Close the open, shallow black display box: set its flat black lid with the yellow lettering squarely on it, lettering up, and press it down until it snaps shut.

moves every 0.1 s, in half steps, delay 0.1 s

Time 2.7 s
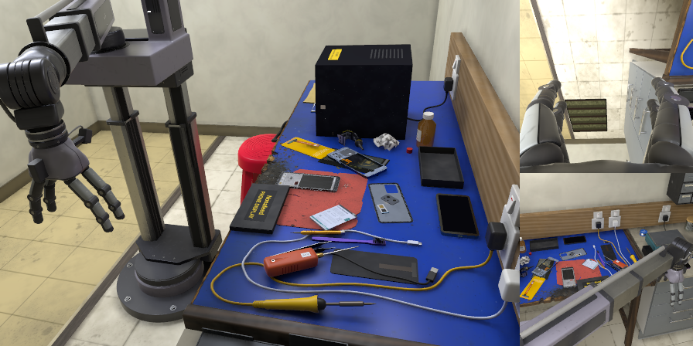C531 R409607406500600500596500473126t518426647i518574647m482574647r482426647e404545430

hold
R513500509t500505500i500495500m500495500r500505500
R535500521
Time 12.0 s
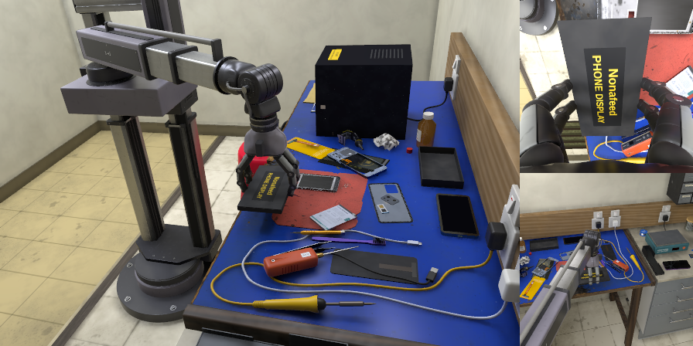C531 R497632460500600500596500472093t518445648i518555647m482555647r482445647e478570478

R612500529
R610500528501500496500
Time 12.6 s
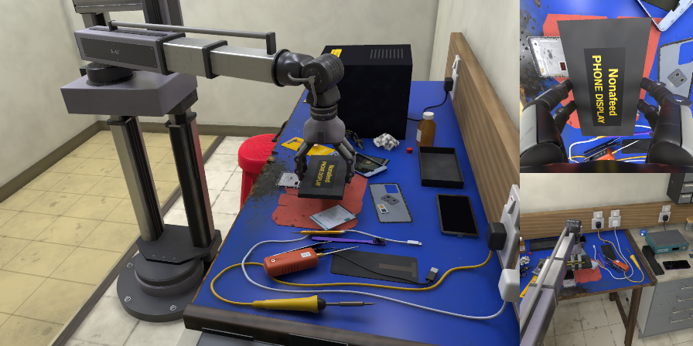C531 R535632470502600501596498472093t518445648i518555647m482555647r482445647e514570484

R610500528
R610500528
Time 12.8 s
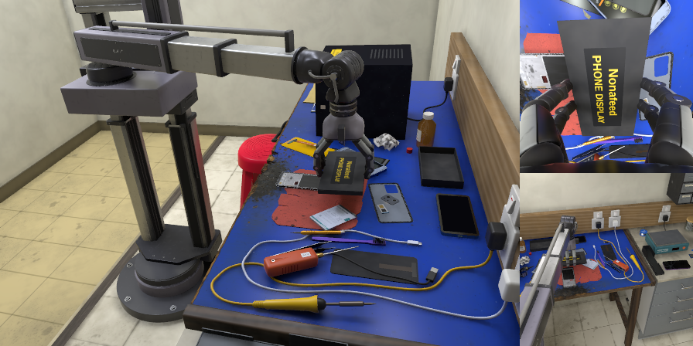C531 R547631473504600501596497472093t518445648i518555647m482555647r482445647e524570487

R610500528500500497500
R609500527501500496500
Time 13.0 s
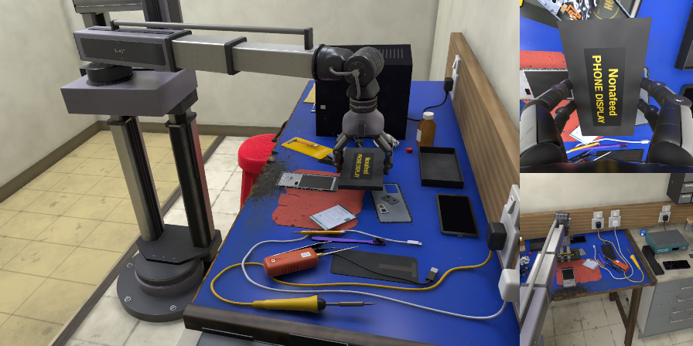C531 R556632475504600501596497472093t518445648i518555647m482555647r482445647e530570488

R610498528
R609500527
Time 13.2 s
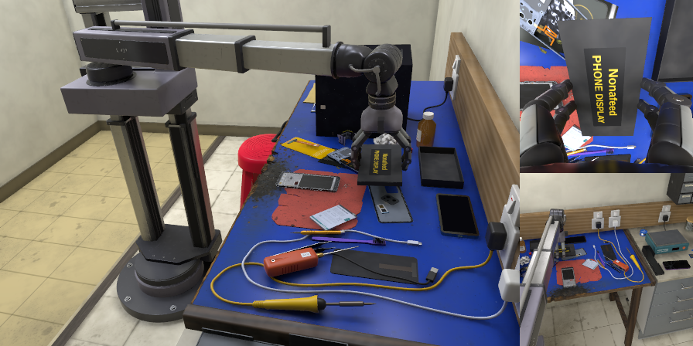C531 R571631479505600501596495472093t518445648i518555647m482555647r482445647e546570491

R607500525500500497500
R609500527501500496500
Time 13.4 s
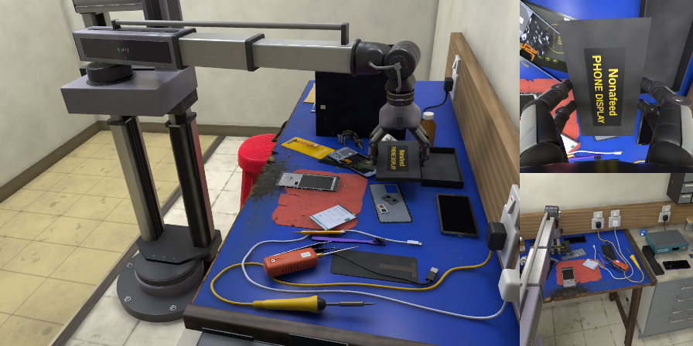C531 R583631482506600501596495472093t518445648i518555647m482555647r482445647e557570493

R594500524i500457494m500457494
R580500522
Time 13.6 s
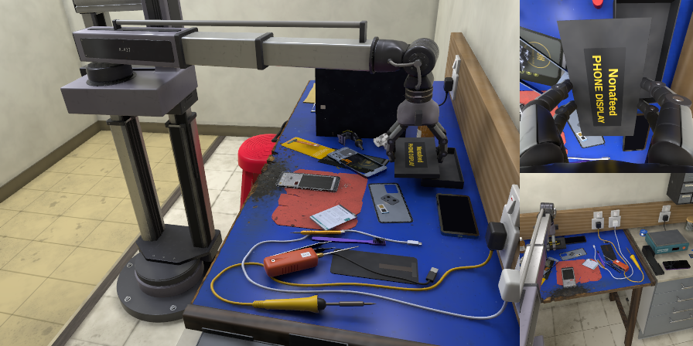C531 R593631485507600502596494472093t518445648i518555647m482555647r482445647e566570495

R562500516
R544500511500500497500
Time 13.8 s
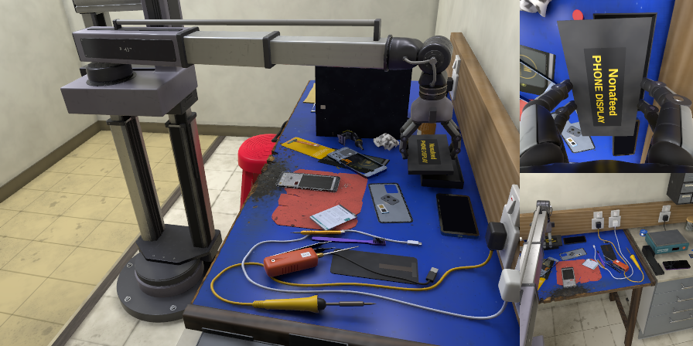C531 R600631487507600502596494472093t518445648i518555647m482555647r482445647e573570496

R527500506
R514500502
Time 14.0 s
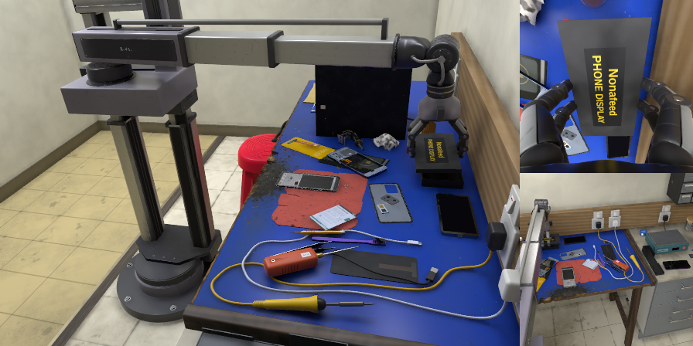C531 R603631488507600502596493472093t518445648i518555647m482555647r482445647e575570497

R507500501
hold
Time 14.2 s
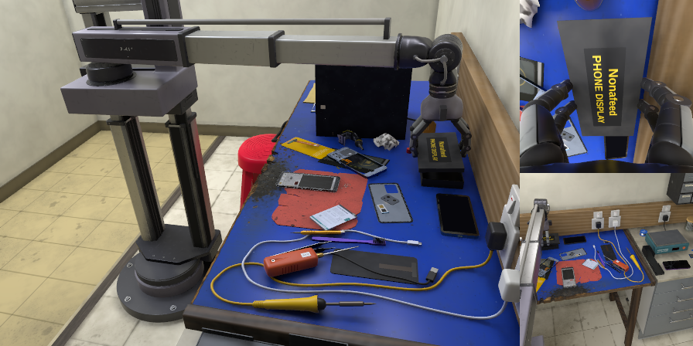C531 R604631488508600502596493472093t518445648i518555647m482555647r482445647e577570497

hold
R500500500
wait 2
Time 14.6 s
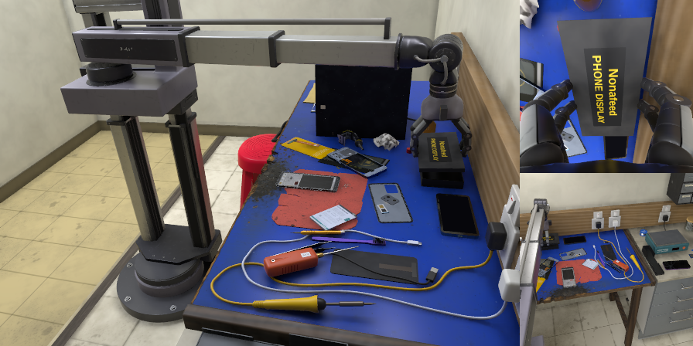C531 R604631488508600502596493472093t518445648i518555647m482555647r482445647e577570497

R500504500
R500516500e501516499
R500530500e501530499
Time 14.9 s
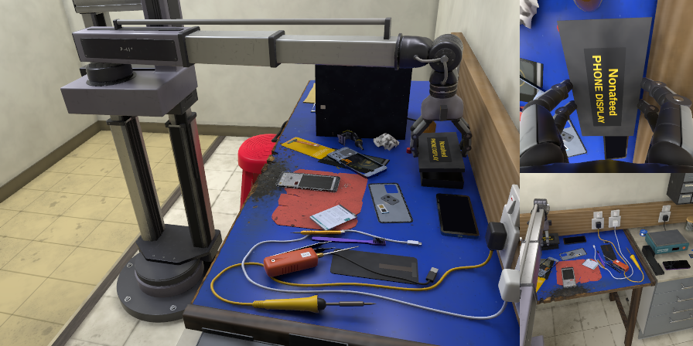C531 R604632488508600502596493472093t518445648i518555647m482555647r482445647e577571497

R500536500e501536499
R500526500e501526499
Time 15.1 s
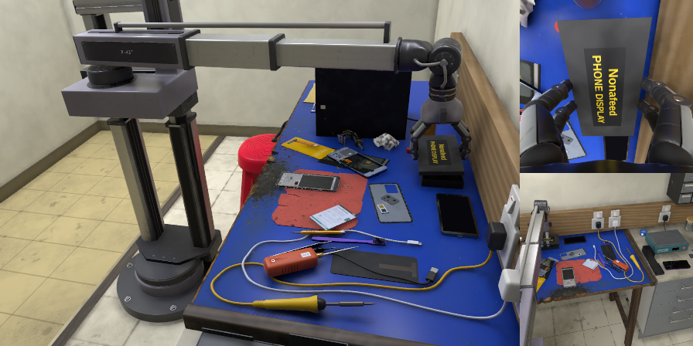C531 R604635488508600502596493472093t518445648i518555647m482555647r482445647e577573497

hold
hold
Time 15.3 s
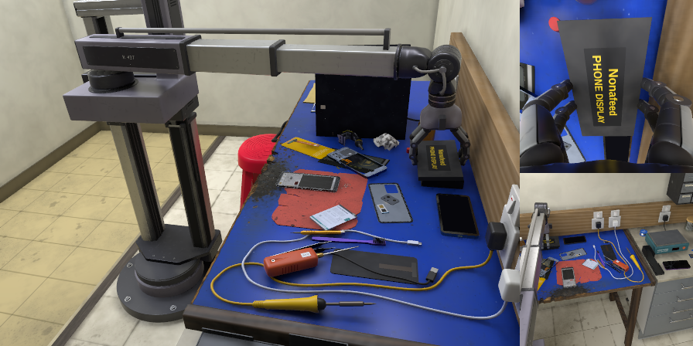C531 R604638488508600502596493472093t518445648i518555647m482555647r482445647e577577497

hold
hold
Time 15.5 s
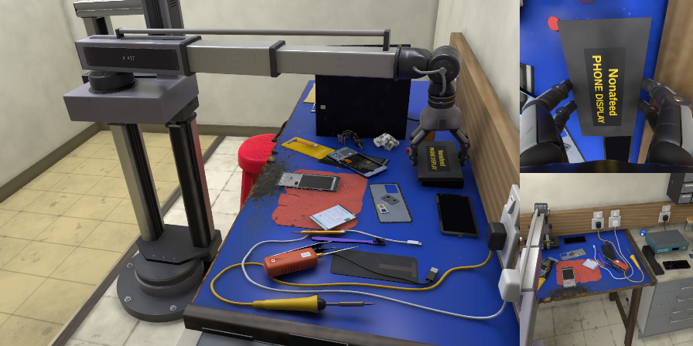C531 R604638488508600502596493472093t518445648i518555647m482555647r482445647e577577497

R502500504
R503500508501500501500
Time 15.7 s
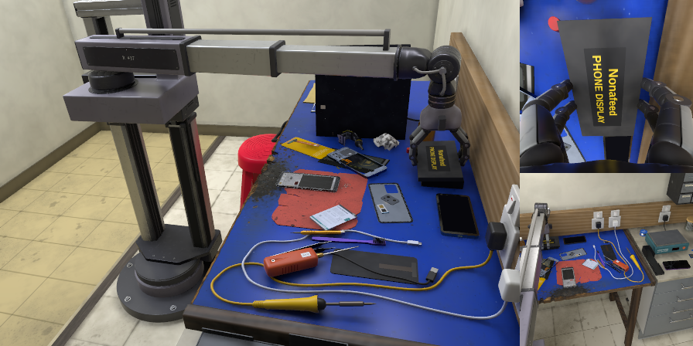C531 R604638488508600502596493472093t518445648i518555647m482555647r482445647e577576497

R503500508
R503500506
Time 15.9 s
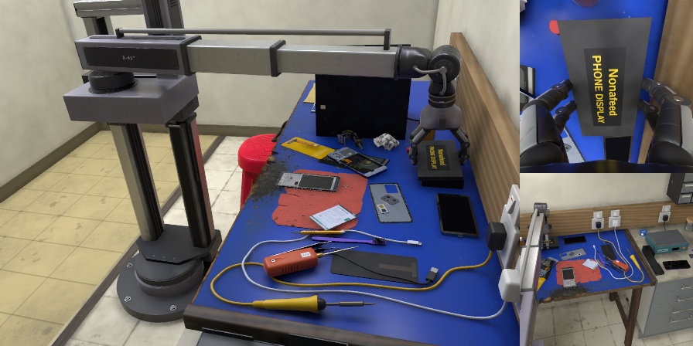C531 R605638489507600502596494472093t518445648i518555647m482555647r482445647e577576498

R509500502
R514500499
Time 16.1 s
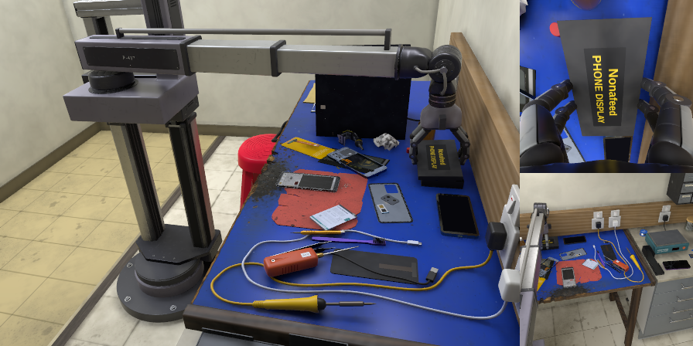C531 R605638490507600503596494472093t518445648i518555647m482555647r482445647e577576498

R513500498
R507500498
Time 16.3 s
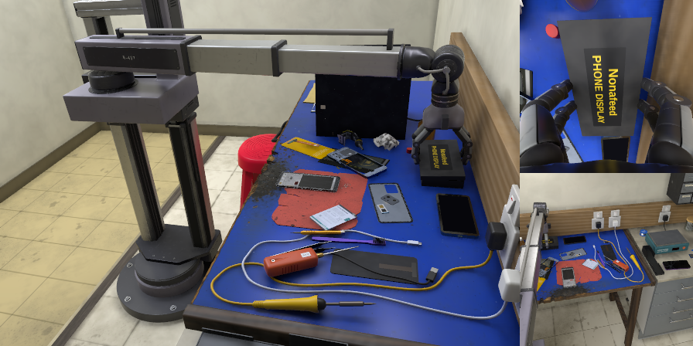C531 R607638489507600503596494472093t518445648i518555647m482555647r482445647e579576498

hold
hold
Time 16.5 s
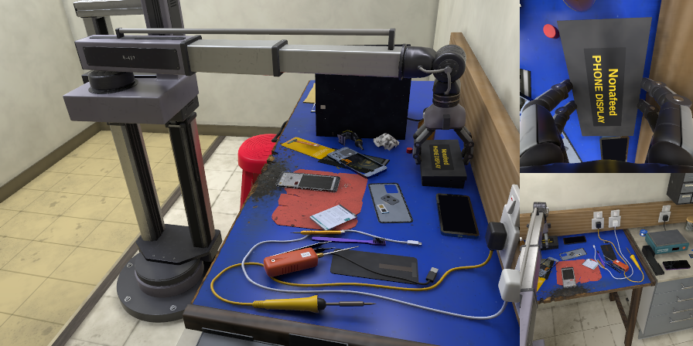C531 R607638489507600503596494472093t518445648i518555647m482555647r482445647e580576498

hold
R500502500
R500508500
R500510500
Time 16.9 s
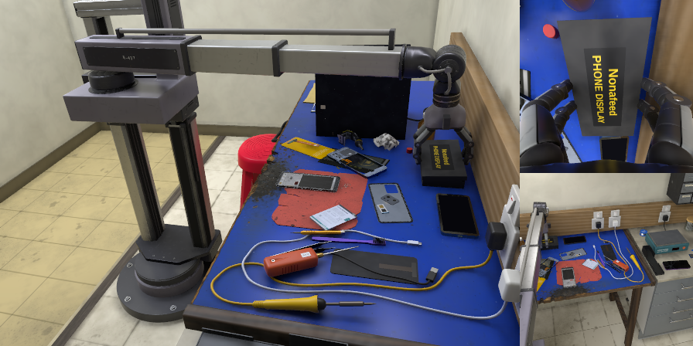C531 R607638489507600503596494472093t518445648i518555647m482555647r482445647e580577498

R500508500
hold
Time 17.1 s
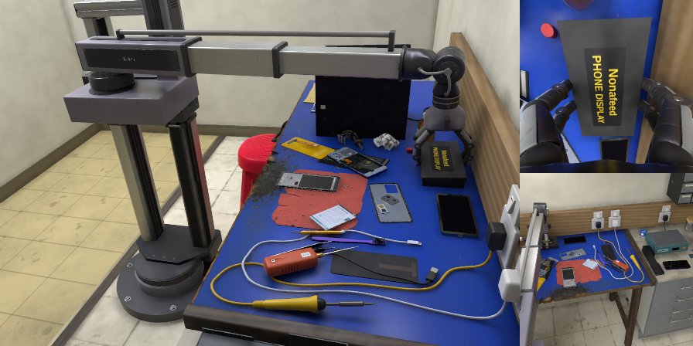C531 R607639489507600503596494472093t518445648i518555647m482555647r482445647e580578498

hold
hold
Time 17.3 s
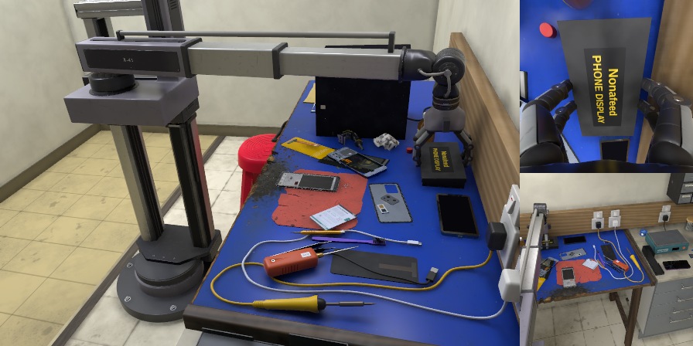C531 R607639489507600502596494472093t518445648i518555647m482555647r482445647e580578498

R501500501497500506500
R500500503498500511500
R497500503498500511500
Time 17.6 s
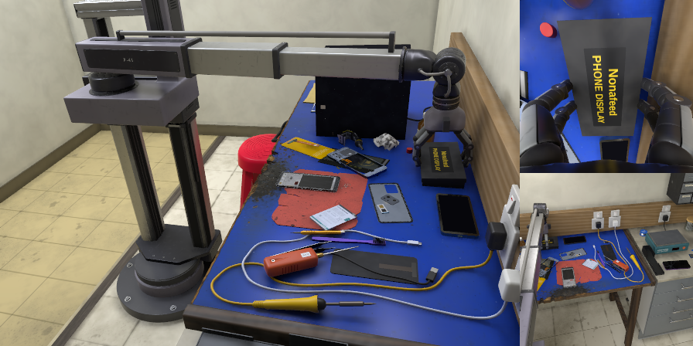C531 R607640489505600501596496472093t518445648i518555647m482555647r482445647e582578499

R493500502499500510500
R492500503499500507500
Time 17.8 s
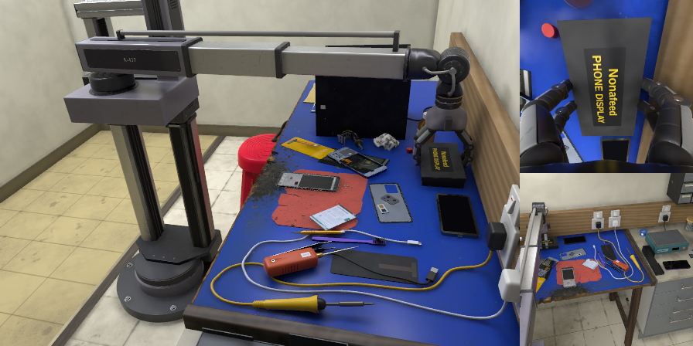C531 R607639490501600501596500472093t518445648i518555647m482555647r482445647e583578499

R493500502
hold
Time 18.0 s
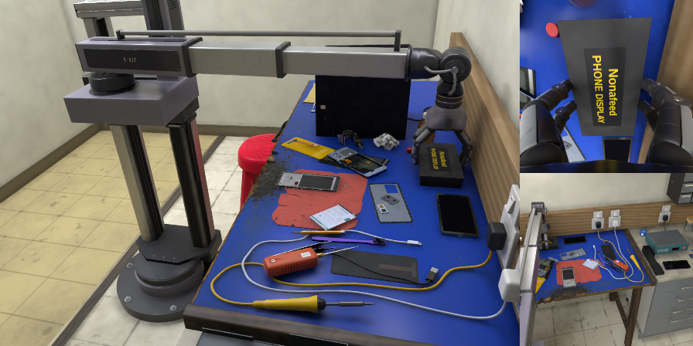C531 R606640490498600500596502472093t518445648i518555647m482555647r482445647e583578499

R497500500
hold
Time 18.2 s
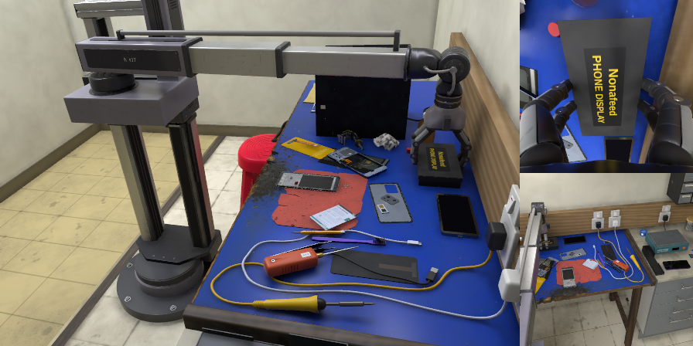C531 R605640490498600500596502472093t518445648i518555647m482555647r482445647e583578499

hold
R500504500
R500512500e499512501
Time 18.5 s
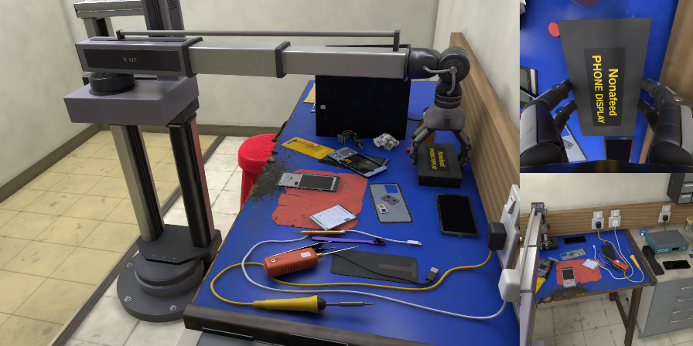C531 R605640490498600500596502472093t518445648i518555647m482555647r482445647e583578499

R500516500e499516501
R500512500e499512501
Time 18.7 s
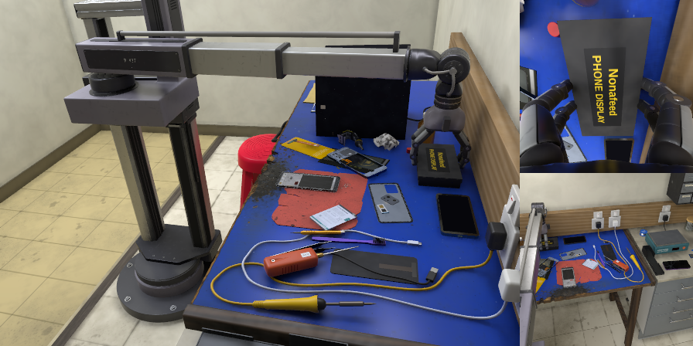C531 R605641490498600500596502472093t518445648i518555647m482555647r482445647e583580499

R500506500
hold
